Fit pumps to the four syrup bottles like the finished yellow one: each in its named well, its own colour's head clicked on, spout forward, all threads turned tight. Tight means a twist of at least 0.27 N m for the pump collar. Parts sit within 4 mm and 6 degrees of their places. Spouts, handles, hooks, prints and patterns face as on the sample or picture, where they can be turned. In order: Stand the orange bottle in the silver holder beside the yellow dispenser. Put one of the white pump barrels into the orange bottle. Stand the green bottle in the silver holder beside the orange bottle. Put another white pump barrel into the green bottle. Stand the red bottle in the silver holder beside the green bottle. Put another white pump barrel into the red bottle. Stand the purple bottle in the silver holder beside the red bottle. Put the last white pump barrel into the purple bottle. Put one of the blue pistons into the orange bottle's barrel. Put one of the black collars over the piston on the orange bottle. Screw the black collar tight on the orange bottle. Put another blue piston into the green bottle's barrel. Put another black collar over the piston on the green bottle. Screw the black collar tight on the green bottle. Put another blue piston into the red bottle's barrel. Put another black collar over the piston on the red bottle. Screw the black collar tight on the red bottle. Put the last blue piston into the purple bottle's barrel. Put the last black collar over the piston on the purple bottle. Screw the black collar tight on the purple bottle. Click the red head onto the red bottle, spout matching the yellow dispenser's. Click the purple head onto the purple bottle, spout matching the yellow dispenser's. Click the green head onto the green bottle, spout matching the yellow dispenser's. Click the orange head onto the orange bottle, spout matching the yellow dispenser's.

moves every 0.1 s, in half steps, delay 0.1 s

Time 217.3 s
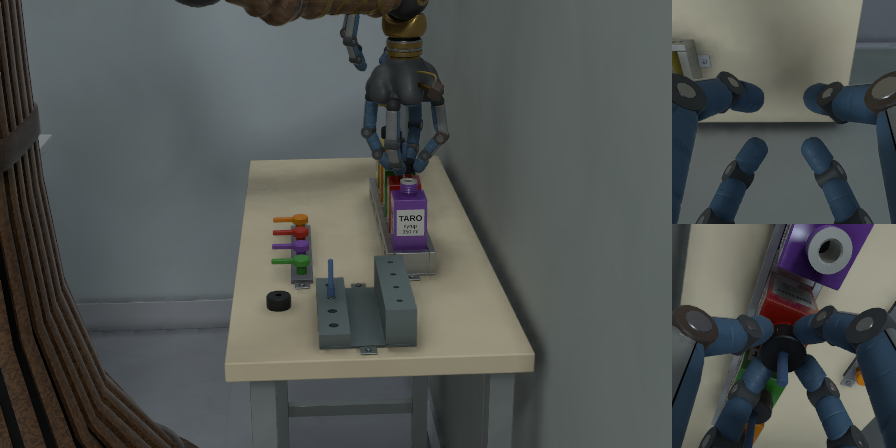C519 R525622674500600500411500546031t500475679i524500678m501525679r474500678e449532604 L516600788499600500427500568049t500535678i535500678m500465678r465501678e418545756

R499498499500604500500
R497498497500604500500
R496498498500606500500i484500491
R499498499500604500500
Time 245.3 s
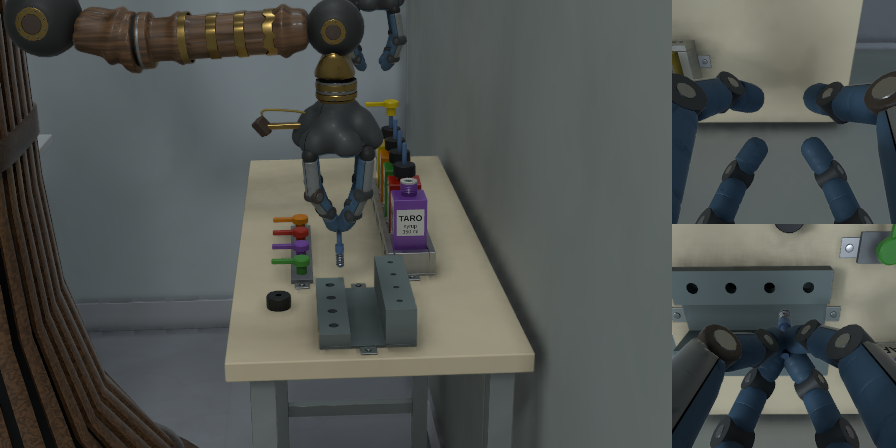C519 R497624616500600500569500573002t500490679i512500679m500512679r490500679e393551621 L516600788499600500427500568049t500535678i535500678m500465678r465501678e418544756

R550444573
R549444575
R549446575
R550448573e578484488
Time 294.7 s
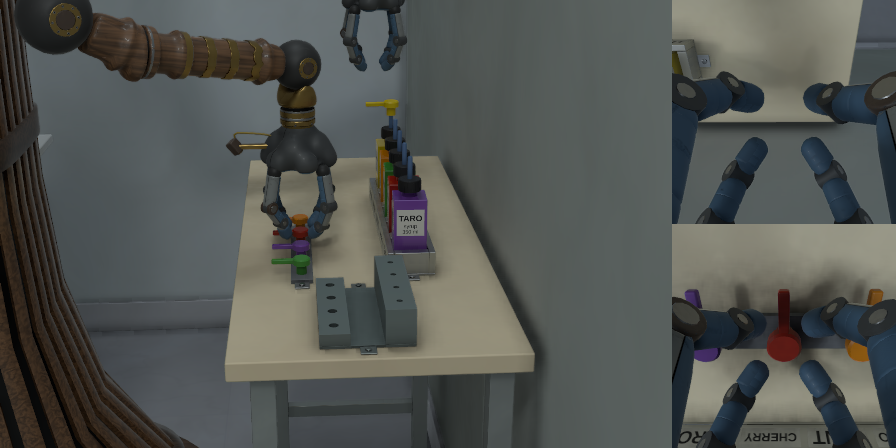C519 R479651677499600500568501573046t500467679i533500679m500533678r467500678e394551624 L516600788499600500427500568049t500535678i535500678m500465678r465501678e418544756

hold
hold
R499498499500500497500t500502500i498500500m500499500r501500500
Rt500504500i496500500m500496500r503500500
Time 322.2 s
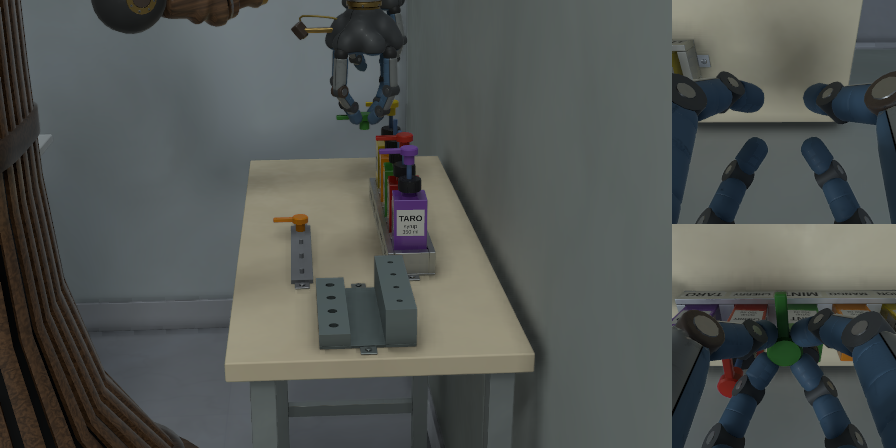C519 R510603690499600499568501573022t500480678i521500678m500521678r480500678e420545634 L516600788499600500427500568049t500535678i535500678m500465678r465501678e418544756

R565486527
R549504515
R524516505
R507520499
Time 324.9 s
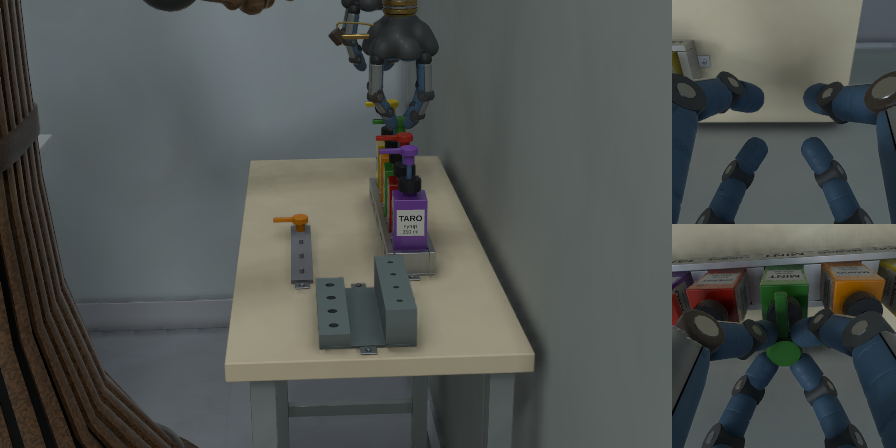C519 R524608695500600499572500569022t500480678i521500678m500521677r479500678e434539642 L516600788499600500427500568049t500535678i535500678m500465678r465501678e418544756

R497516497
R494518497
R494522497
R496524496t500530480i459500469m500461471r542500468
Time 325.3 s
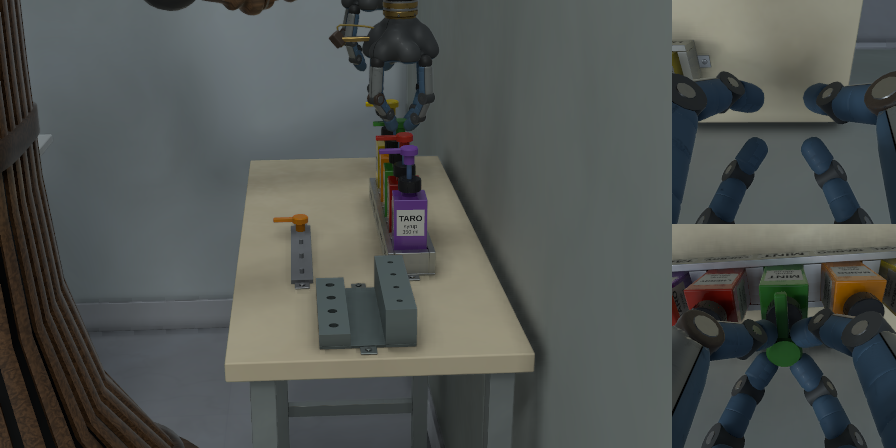C519 R524609696501600499572500569022t500480678i521500678m500521677r479500678e434538642 L516600788499600500427500569049t500535678i535500678m500465678r465501678e418544756

R496526496
R496524496
R494526497
hold
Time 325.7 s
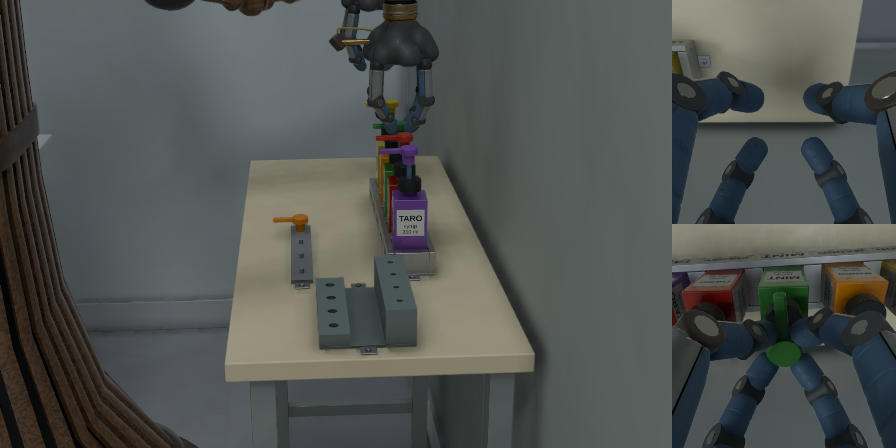C519 R524610696501600499572500569022t500480678i521499678m500521677r480500678e434538642 L516600788499600500427500569049t500535678i535500678m500465678r465501678e418544756

hold
R496518496501500501500t500528482i461501473m499463474r539499472
R495510494t500523487i468501480m499470481r533499479
R495504494t500519489i473501484m499475485r527499483
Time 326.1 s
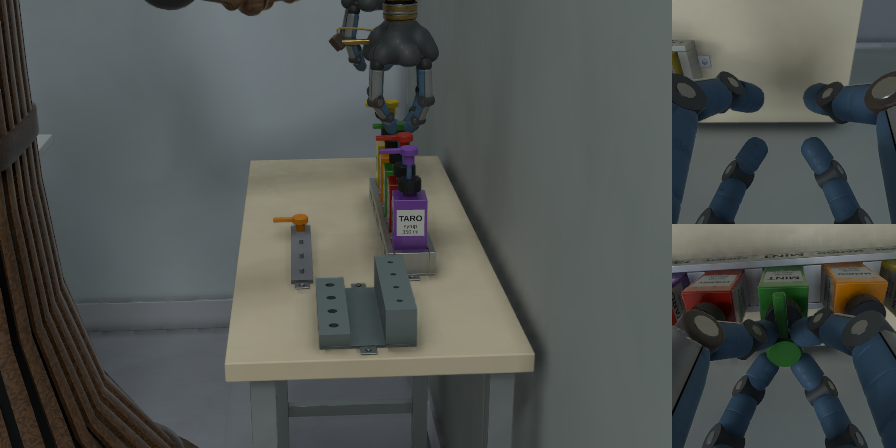C519 R524610696500600500572500569022t500480678i521499678m501521677r480501678e434538642 L516600788499600500427500569049t500535678i535500678m500465678r465501678e418544756

R493498495t500516491i477501487m499479488r524499486
Rt500514492i479501489m499482490r521499488
R494500497500500500500t500513493i481501490m499483491r519499490
Rt500512494i482500491m499485492r518499491
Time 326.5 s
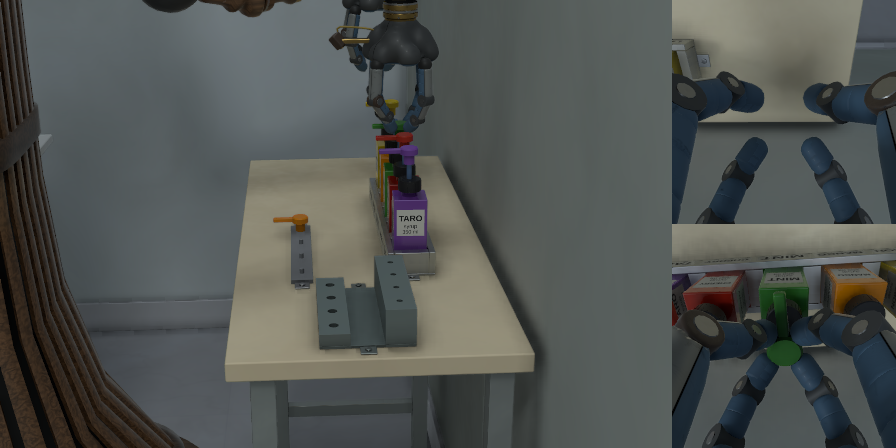C519 R524610695500600500572500569023t500479678i522499678m501522678r479501678e433539642 L516600788499600500427500568049t500535678i535500678m500465678r465501678e418545756

R497500497t500511494i483500491r517499491
Rt500508496i488500494m500489495r513500494
Rt500503498i496500498m500496498r505500498
R497502497t500499500i501500500m500501500r499500500
Rm500501500
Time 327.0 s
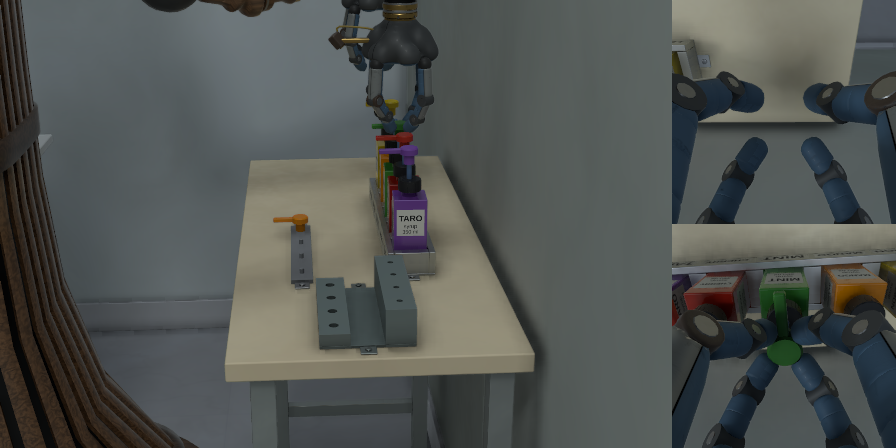C519 R524609695500600500572500569026t500478679i523499679m501523678r478501679e433539642 L516600788499600500427500568049t500535678i535500678m500465678r465501678e418545756

Rt500499500i501500500m500502500r498500500
R497500497t500498500i502500500m500502500r498500500
R497496497t500494500i506500500m500506500r493500500
R497484497t500492499i508501499m499508500r492499499
R497472497t500494500i506501500m499506501r493499500
R492462497m499502501
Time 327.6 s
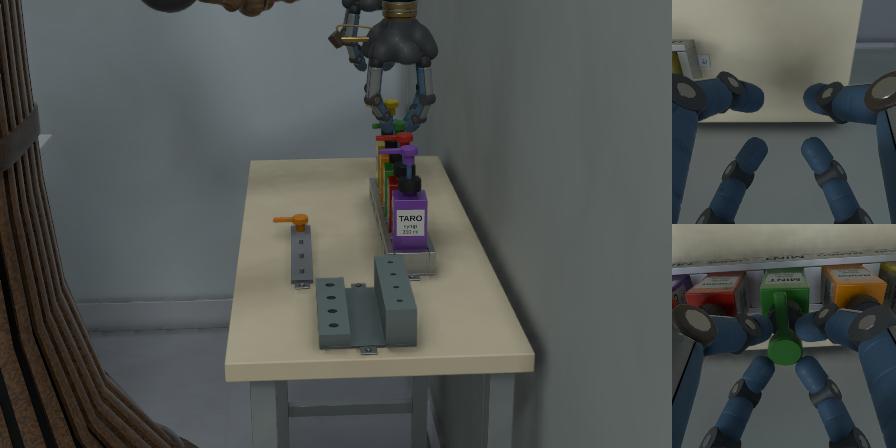C519 R524608695500600500572500569037t500472679i528499679m501528678r473501679e433539642 L516600788499600500427500569049t500535678i535500678m500465678r465501678e418545756

R482458498
R458472498
R432490497500498503500
R412506496
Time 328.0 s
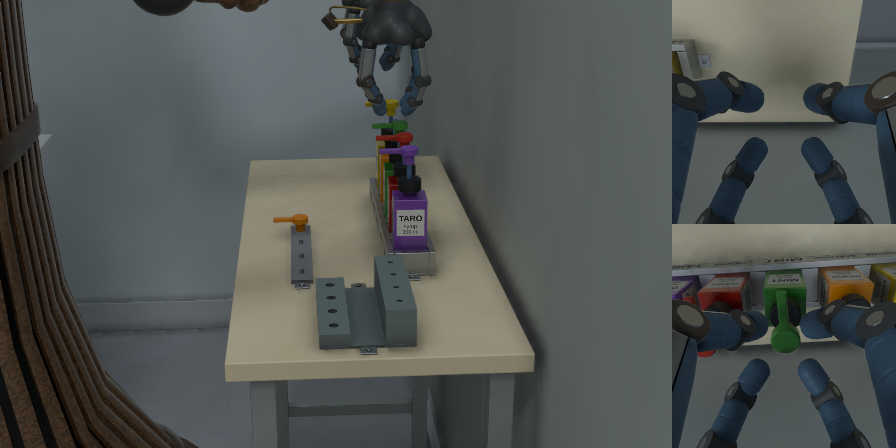C519 R519601695500600500572500569042t500469679i531500679m500531679r469500679e430541641 L516600788499600500427500569049t500535678i535500678m500465678r465501678e418545756

R401514495500498500500
R398522495500496500500
R400530496
R407542495500498500500
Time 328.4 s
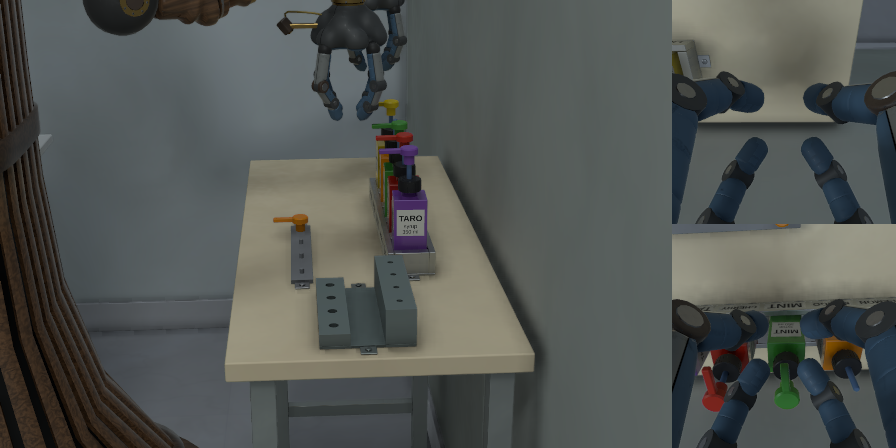C519 R496604695500600500571500571042t500469679i531500679m500531679r469500679e410548633 L516600788499600500427500568049t500535678i535500678m500465678r465501678e418545756

R418558496500496500500
R439576496
R459588497
R476592497501498501500
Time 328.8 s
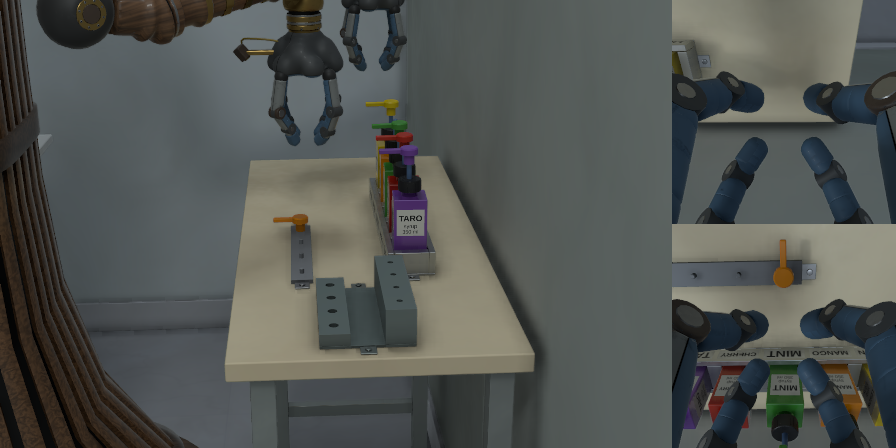C519 R482616694500600500570500572042t500469679i531500679m500531679r469500679e400550629 L516600788499600500427500568049t500535678i535500678m500465678r465501678e418544756

R490588498500496500500
R496576498
R499560499
R499540499
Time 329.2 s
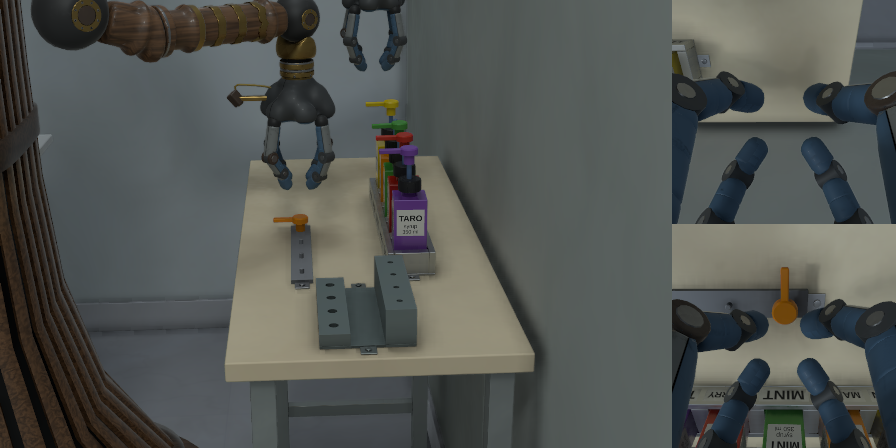C519 R479636694499600499568501573042t500469679i531500679m500531679r469500679e399550629 L516600788499600500427500569049t500535678i535500678m500465678r465501678e418544756

R497524497
R497510497
R499502499
hold
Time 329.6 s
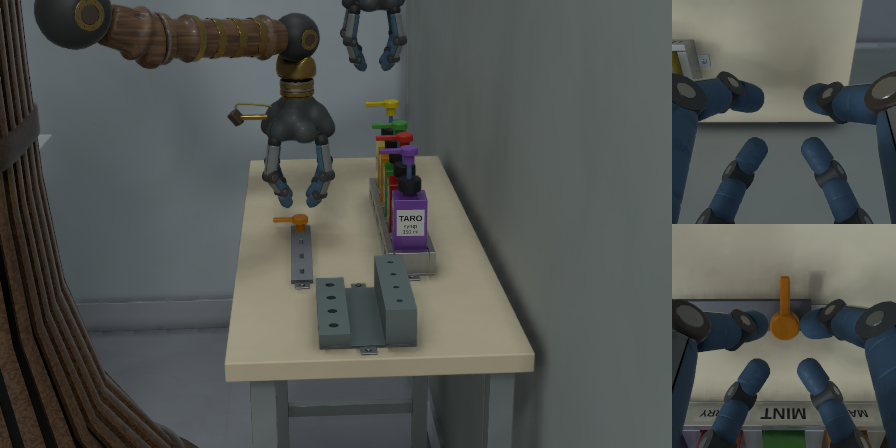C519 R479642694500600499568501573042t500469679i531500679m500531679r469500679e400550629 L516600788499600500427500568049t500535678i535500678m500465678r465501678e418544756

hold
hold
R497510497
R496524498
R497532500
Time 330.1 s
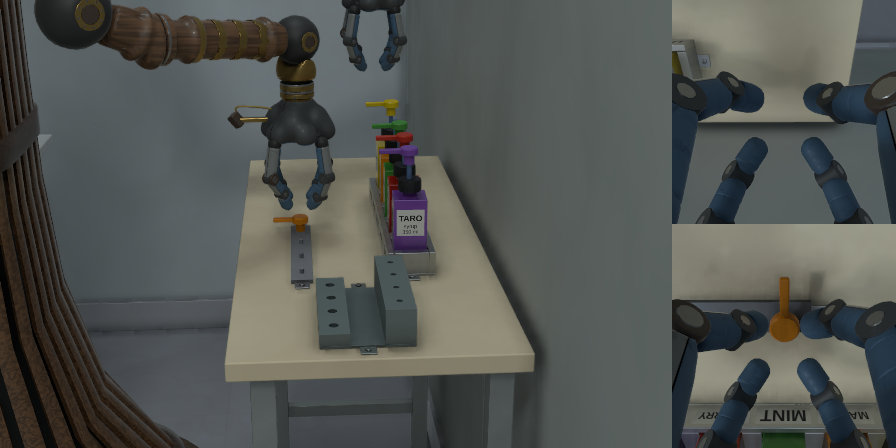C519 R479644694500600500568501573042t500469679i531500679m500530679r469500679e400550629 L516600788499600500427500569049t500535678i535500678m500465678r465501678e418544756

R499534499501498499500
R497530497
R497522497
R499510499
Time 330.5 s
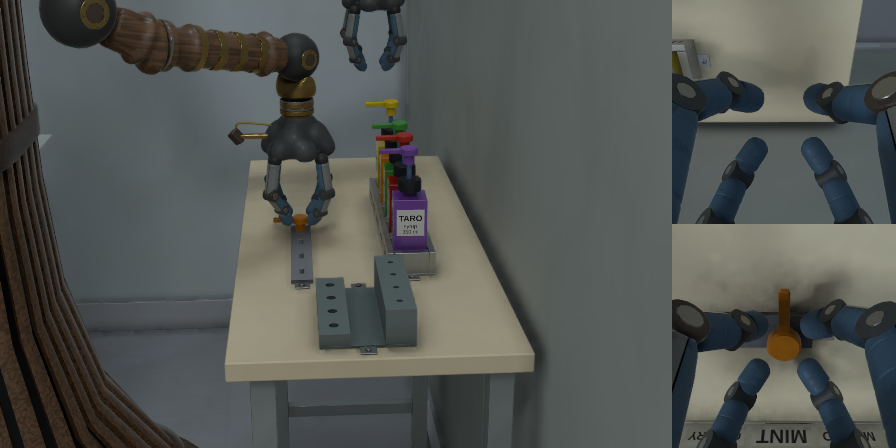C519 R479651694500600500568500574042t500469679i531500679m500531679r469500679e402550630 L516600788499600500427500568049t500535678i535500678m500465678r465501678e418544756

hold
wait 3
R499500499t500505500i495500500m500495500r505500500
R499500499500502500500
Rt500505500i495500500m500494500r505500500
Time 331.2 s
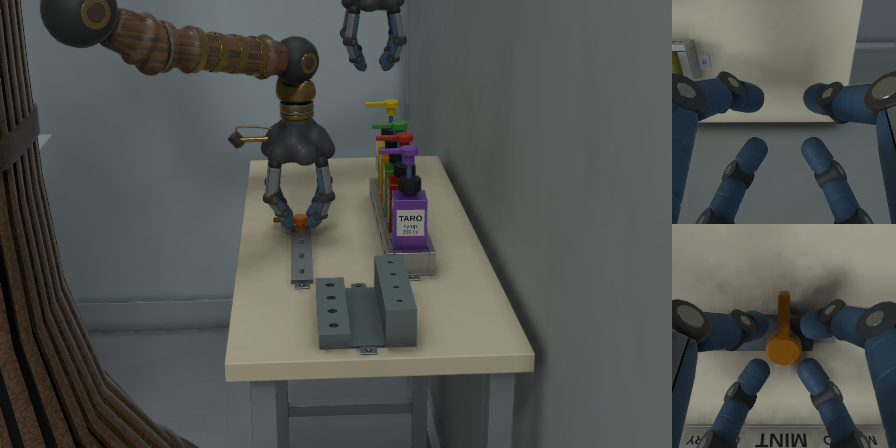C519 R479652694500600500568500573038t500471679i530500679m500529679r470500679e402550630 L516600788499600500427500569049t500535678i535500678m500465678r465501678e418544756

Rt500505500i495500500m500494500r506500500
Rt500505500i495500500m500494500r505500500
Rt500505500i495500500m500494500r506500500
Rt500500499i494500500m500499500r506500500
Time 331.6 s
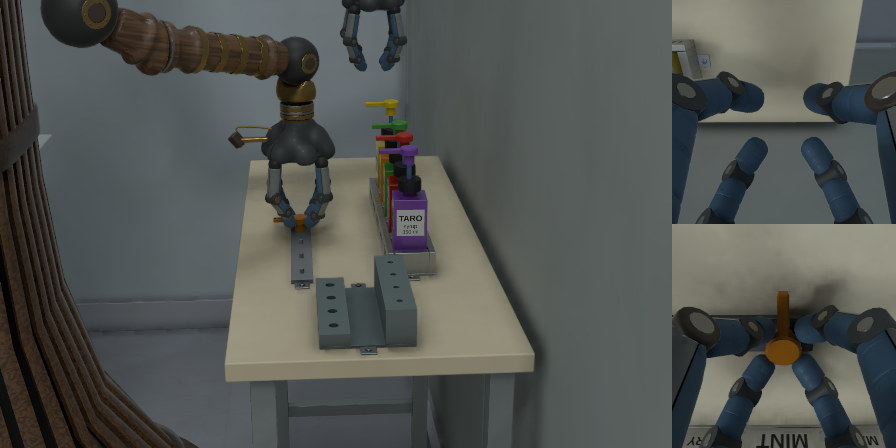C519 R479652694500600500568500573027t500477679i525500679m500523680r476500679e402550630 L516600788499600500427500568049t500535678i535500678m500465678r465501678e418544756

Rt500502499i498500499m500497498r502500499
Rt500513493i483500490m500480489r518500489
Rt500525486i468500478m500465477r533500477
Rt500532479i458500468m500455466r543500467
hold
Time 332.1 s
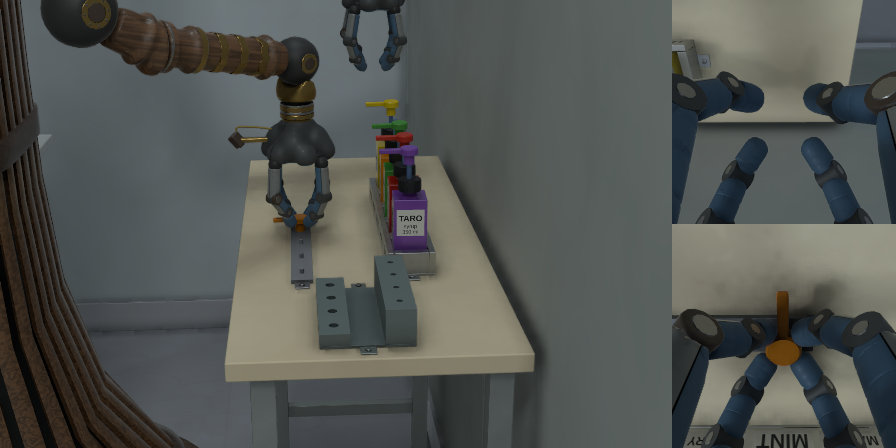C519 R479652694500600500568500573023t500479679i521500678m500521679r478500679e402550630 L516600788499600500427500568049t500535678i535500678m500465678r465501678e418544756

Rm499457467
Rt500530480
R499496499r541499469
R499484499
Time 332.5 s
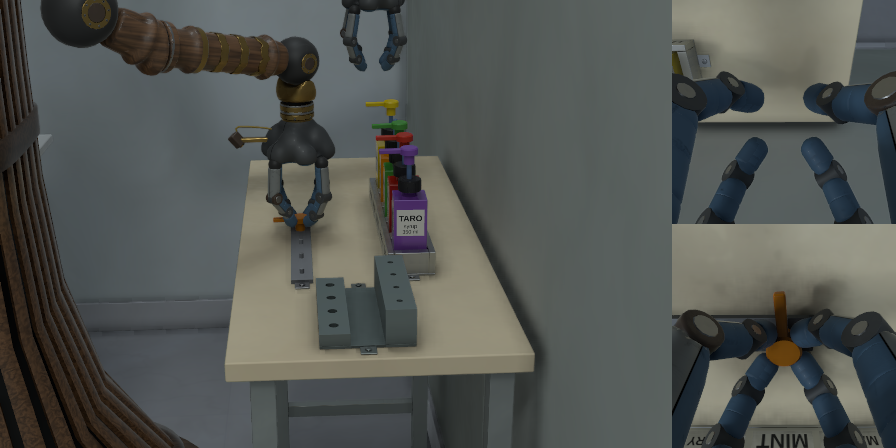C519 R479652694500600500568500573022t500479678i521500678m501521679r479500678e402550630 L516600788499600500427500569049t500535678i535500678m500465678r465501678e418544756

R500468500
R505448514
R514434530t500527482i463500473m498460471r538499473
R527428551t500530480i460500469m498457467r541499469
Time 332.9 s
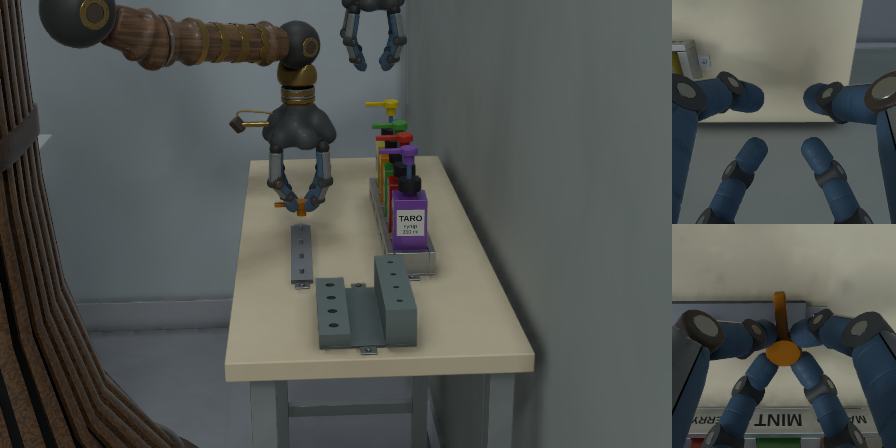C519 R480644697500600500568500573022t500479678i521500678m501521679r479500678e402550630 L516600788499600500427500568049t500535678i535500678m500465678r465501678e418544756

R539430564
R551428562
R560426554501500501500
R566424543
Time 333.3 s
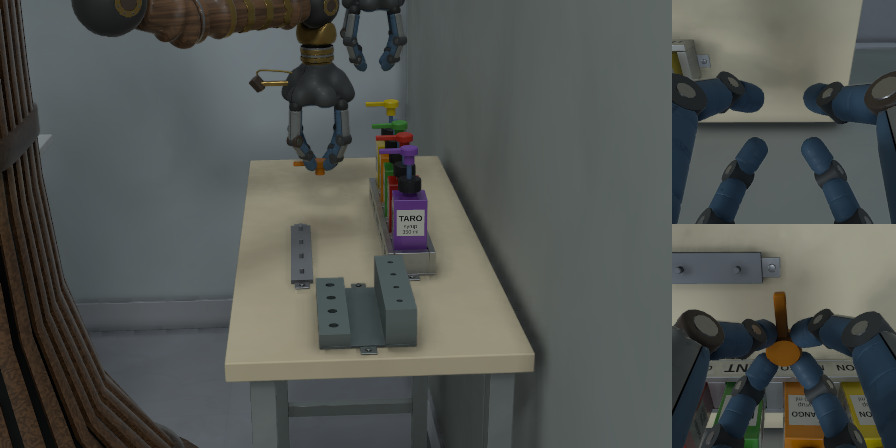C519 R490628710500600500568500573022t500479678i521500678m501521679r479500678e412547637 L516600788499600500427500568049t500535678i535500678m500465678r465501678e418544756

R569424535
R572422526
R576424518
R576430507
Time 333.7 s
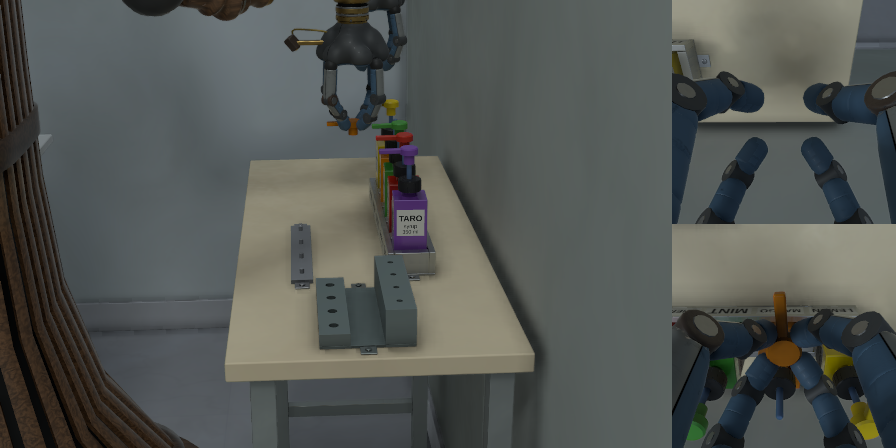C519 R506611717500600500568500573022t500479678i521500678m501521679r479500678e427541646 L516600788499600500427500569049t500535678i535500678m500465678r465501678e418545756

R574440495
R563462489
R546486488
R523506493i460501470m497457467
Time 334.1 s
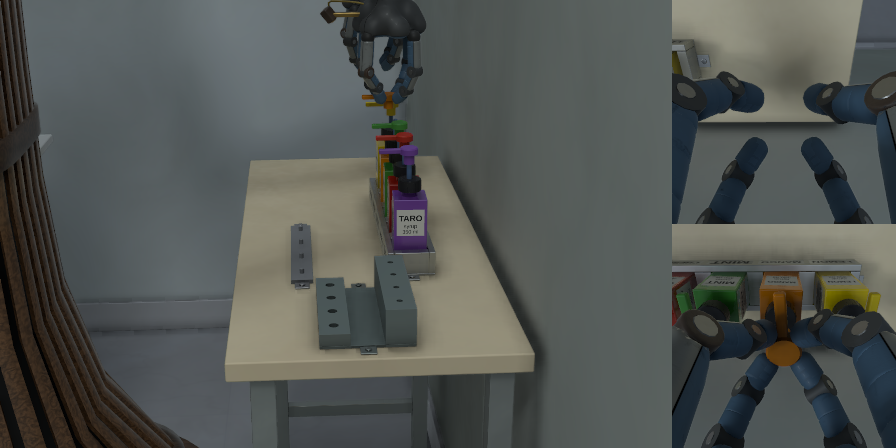C519 R521601717499600500568500573022t500479678i521500678m501521679r479500678e439534650 L516600788499600500427500568049t500535678i535500678m500465678r465501678e418545756

R507516496
R497512497
hold
hold
